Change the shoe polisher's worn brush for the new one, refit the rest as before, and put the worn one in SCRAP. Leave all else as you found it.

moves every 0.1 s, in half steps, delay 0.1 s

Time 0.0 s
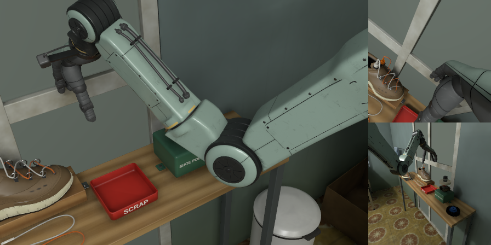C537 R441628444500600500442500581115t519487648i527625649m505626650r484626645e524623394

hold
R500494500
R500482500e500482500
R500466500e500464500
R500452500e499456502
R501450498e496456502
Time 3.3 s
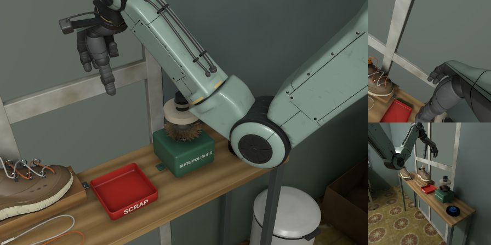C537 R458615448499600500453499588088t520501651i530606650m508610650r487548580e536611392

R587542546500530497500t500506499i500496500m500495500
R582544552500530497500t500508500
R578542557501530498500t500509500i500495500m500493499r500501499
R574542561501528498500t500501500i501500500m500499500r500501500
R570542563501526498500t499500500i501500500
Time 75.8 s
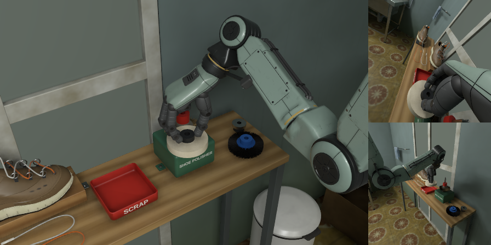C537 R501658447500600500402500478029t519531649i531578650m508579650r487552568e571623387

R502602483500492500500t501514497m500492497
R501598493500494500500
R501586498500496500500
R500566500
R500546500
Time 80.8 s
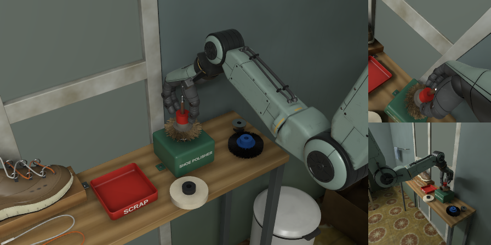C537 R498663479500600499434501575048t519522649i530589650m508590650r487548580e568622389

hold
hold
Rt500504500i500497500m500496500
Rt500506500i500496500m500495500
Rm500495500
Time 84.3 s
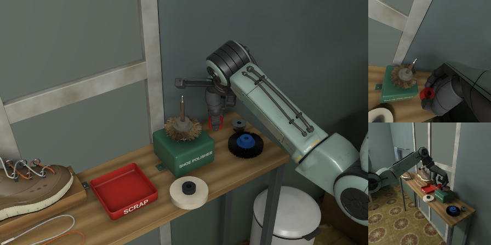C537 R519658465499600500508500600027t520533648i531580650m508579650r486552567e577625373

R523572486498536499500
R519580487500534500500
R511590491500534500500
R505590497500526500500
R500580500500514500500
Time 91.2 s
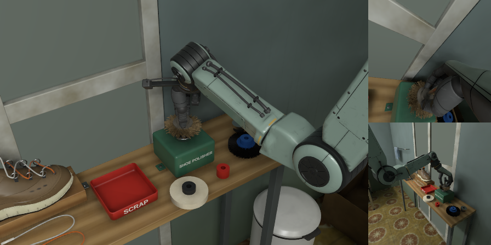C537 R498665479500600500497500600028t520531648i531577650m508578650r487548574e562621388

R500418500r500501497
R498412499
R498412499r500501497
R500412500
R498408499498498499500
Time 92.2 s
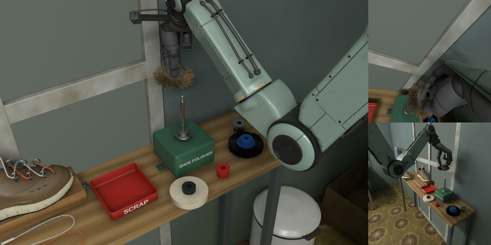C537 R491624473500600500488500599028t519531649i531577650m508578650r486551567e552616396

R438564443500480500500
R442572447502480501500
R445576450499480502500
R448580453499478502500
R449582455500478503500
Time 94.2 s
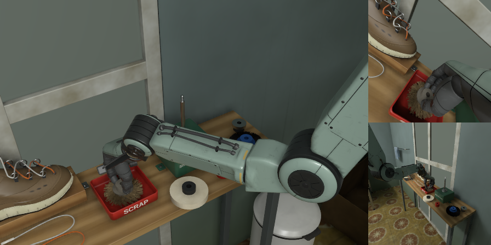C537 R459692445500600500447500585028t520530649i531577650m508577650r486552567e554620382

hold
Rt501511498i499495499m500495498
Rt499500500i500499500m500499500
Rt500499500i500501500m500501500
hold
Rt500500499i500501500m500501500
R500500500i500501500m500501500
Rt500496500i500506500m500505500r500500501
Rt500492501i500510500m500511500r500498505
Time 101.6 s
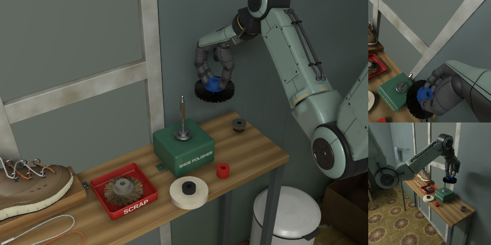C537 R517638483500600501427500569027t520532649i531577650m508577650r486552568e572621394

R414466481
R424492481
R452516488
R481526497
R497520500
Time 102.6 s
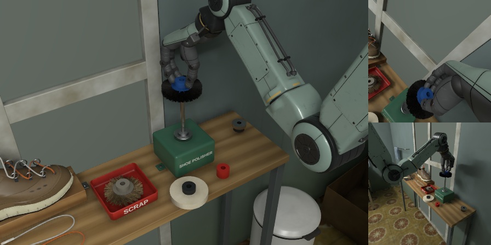C537 R498637479500600500427500569027t520532649i531577650m508577650r486552568e563619397

R503526500
R502526501
R500526500
R500528500
R500540500
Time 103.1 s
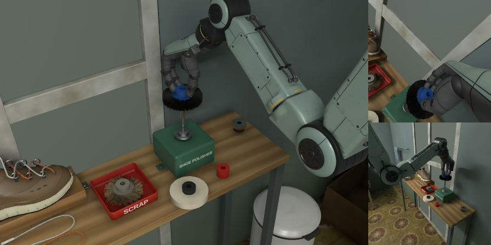C537 R498644479500600500427500568027t520532649i531577650m508577650r486552568e565620395

R500550500
R500560497
R498564499
R500564500
R501560498
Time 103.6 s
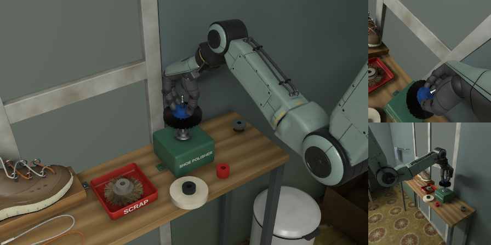C537 R498660479500600500427500568027t520532649i531577650m508577650r486552568e567621391

R501546498
R500530500
R500514500
hold
hold
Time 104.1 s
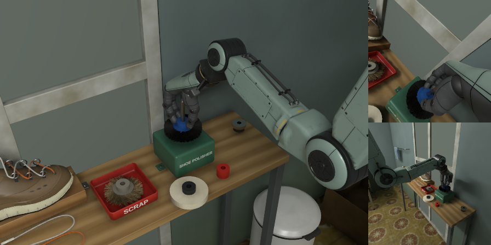C537 R498669479500600500427500569026t520532649i531577650m508577650r486552568e568622390

Rt501511498i499495499m500494498
Rt500501500i500499500m500499500
Rt500499500i500501500m500501500
hold
Rt500500499i500501500m500501500
R500500500t500499500i500501500m500501500
Rt500496500i500506500m500505500r500500501
Rt499492500i500509500m500511499r500498505
Rt499491500i499511500m500513499r500499506
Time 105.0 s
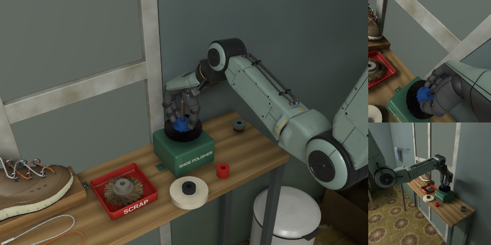C537 R498669479500600500427500569034t520528649i532580650m508580650r486552568e568622389

R500496500t500492500i499510500m500511500r500499506
R500482500500502500500t500496500m500505500r500499506
R500462500500506500500r500498505
R500440500500514500500r500498504
R503422500500522500500r500499502
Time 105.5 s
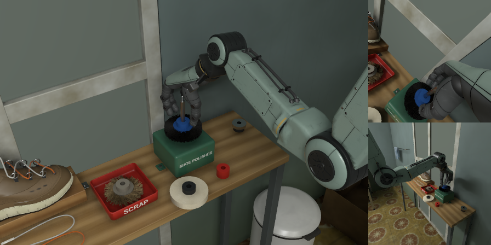C537 R498663479500600500430500571057t520518649i531594650m508594650r487549578e568622390

R508414499500530500500
R517416496500534500500
R530430489498534499500
R541450483498536499500
R549482474498536499500
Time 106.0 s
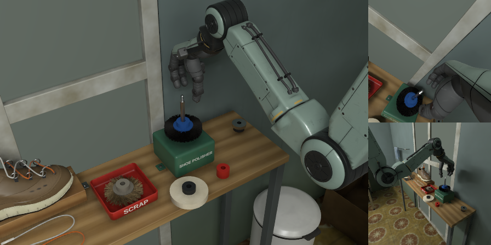C537 R503642478500600501453499588057t519518649i531594650m508594650r487548580e566621390

R552512468498536499500
R547534467498536499500
R542544470500536500500
R536550470501534498500
R532554472500534497500
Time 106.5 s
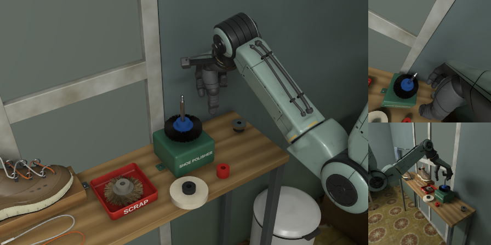C537 R516648470499600500486499599057t519518649i531594650m508594650r487548580e573624379

R528558477498536499500
R525560480500536500500
R521564481500534500500
R519570482498536499500
R515578486498536499500
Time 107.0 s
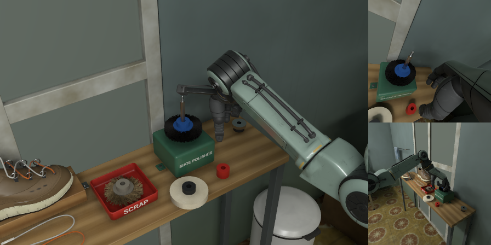C537 R523665463500600500520500598057t519518649i531594650m508594650r487548580e578625371

R511584491500534500500
R505584494500530500500
R501576498500524500500
R500558500500514500500
R500538500
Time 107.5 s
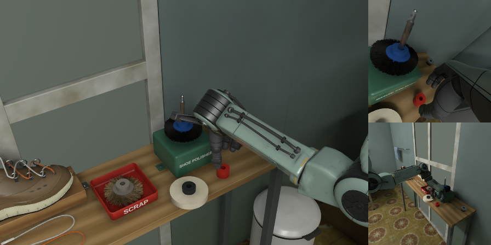C537 R525685462500600500545500589057t519518649i531594650m508594650r487548580e577625372

R500518500
R501504498500500500500
hold
hold
R497516500t500502500i500498500m500498500
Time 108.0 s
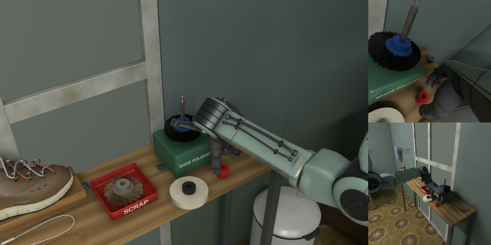C537 R525690461500600500547500588057t519518649i531594650m508594650r487548580e576625373

R497532500t500505500i500495500m500495500
R500534500t500505500i500495500
R500528500t500505500i500495500m500495500
R500516500t500505500i500495500m500495500
R500506500t500504500i500495500m500495500
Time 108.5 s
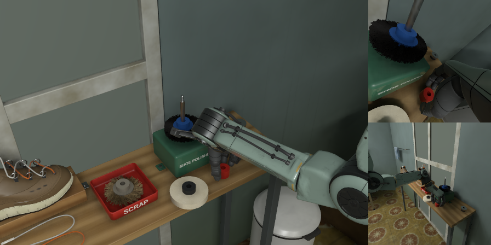C537 R525697462500600500547500588047t520523649i531589650m508589650r487548580e575625374

Rt500504500i500495500m500495500
Rt500505500i500495500m500495500
Rt500505500i500495500m500495500
Rt500505500i500495500m500495500
Rt500502500i500495500m500499500
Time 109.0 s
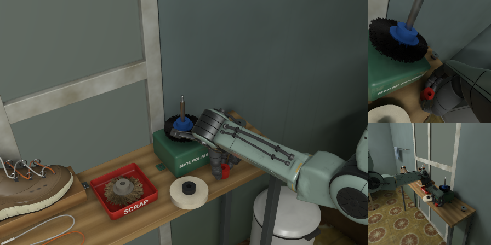C537 R525697462500600500547500588031t520530649i531580650m508580650r487548580e575625374

Ri500499500
Rt500508498i500498499m500497499r500500499
Rt501514496i499495498m499494498r500500496
R500498500t501512497
R500482500i499494499r500500496
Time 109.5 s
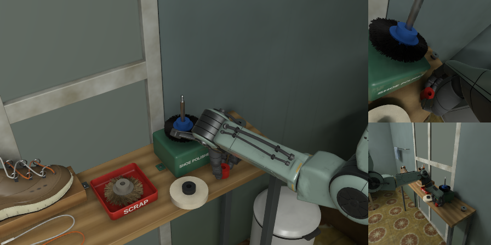C537 R525697462500600500547500588028t520532648i531579650m508580650r487548577e575625374

R500462500m500494498r500500497
R498440499r500500497
R494420500i499494498r500501497
R487404502t500511498r500501497
R480396504t500513497i499493498m500493498r500501497
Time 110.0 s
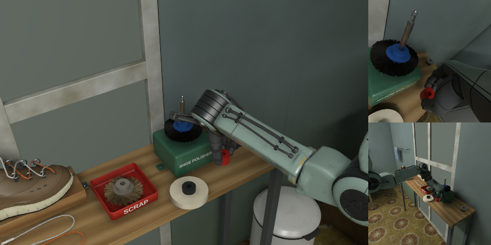C537 R524682462500600500547500588028t520532649i531578650m508579650r487549572e576625373

R472396510t501515496i499492498r500501497
R466398515t501516496m500492497
R458400524500502500500r500501498
R453406530r500502499
R445414539
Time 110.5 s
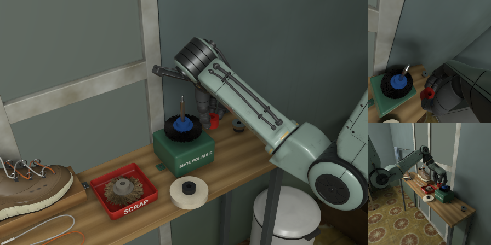C537 R515654466499600501547500588027t520532649i531578650m508579650r486551568e567623380

R439424545
R438440550
R442462548
R460492534500500500500
R481514518
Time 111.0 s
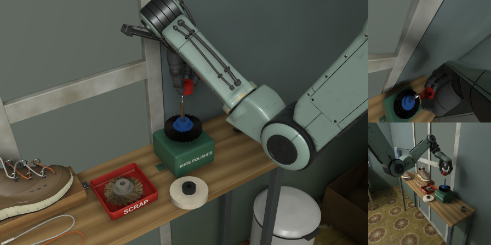C537 R499638478500600500548500588027t520532649i531578650m508579650r486552568e549615396

R495514506
hold
hold
hold
R499510502
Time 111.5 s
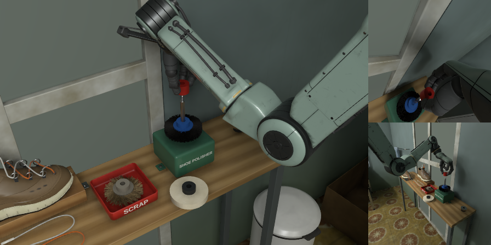C537 R498641479500600500548500588027t520532649i531578650m508579650r486552568e548614397

R499520502
R500526500
R500526500
R500526500
R501528498
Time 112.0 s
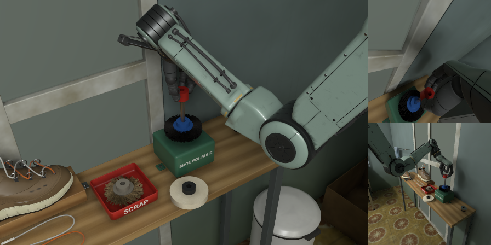C537 R498646479500600500548500588027t520532649i531578650m508579650r486552568e549615396

R500536500
R500546500
R500554500
R500554500
R500544500
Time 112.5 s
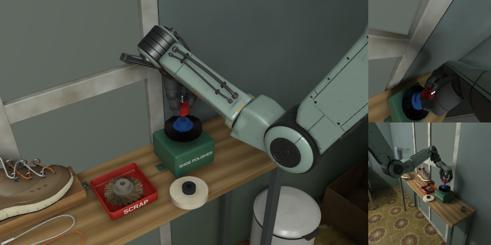C537 R498659479500600500548500588027t520532649i531578650m508579650r486552568e550616395

R501530498
R501514498
hold
hold
hold
Rt500508499i499496499m500496499
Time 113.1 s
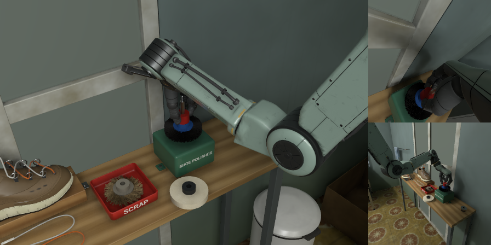C537 R498664479500600500548500588027t520532649i531578650m508579650r486552568e551617394

R500500500t500501500i500500501m500499500
Rt500499500i500501500m500501500
hold
Ri500501499m500501499
Rt500499500i500502500m500501500
Rt500496500i500506500m500505500r500500501
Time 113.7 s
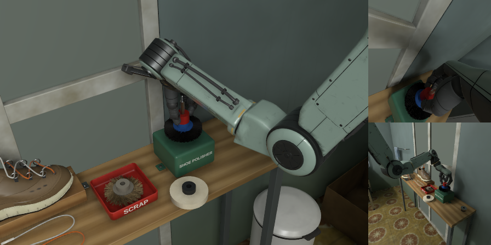C537 R498664479500600500548500588031t520530649i531579650m508580650r486552568e551617394

Rt500491499i500509500m500510500r500498505
Rt500490500i500511500m500511500r500499506
Rt500492500i500509500m500509500r500499506
Rr500499506
Rr500498505
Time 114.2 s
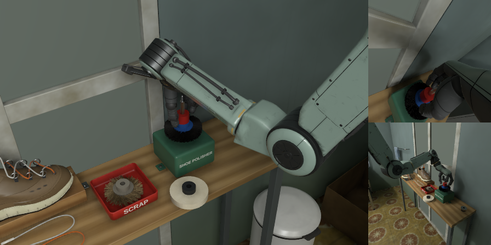C537 R498664479500600500548500588053t519520649i531592650m508592650r487551574e551617394

Rr500498504
Rr500499502
R500490500500498500500
R500472500500496500500
R500454500500486500500
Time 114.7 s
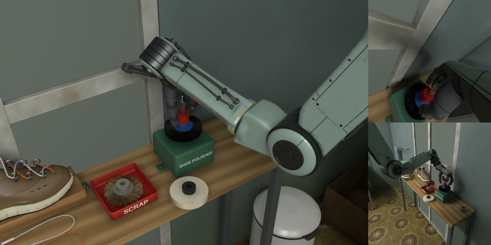C537 R498662479500600500547500588057t519518649i531594650m508594650r487548579e551617394

R500440500500472500500
R501440498500466500500
R502444494500464500500
R501452487500462500500
R501460480500462500500
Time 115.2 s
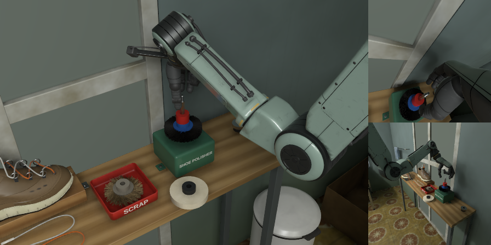C537 R498648479500600500524500597057t519518649i531594650m508594650r487548579e555618392

R502470473500462500500
R503482466500462500500
R504490461500462500500
R504500461500464500500
R505508464498464499500
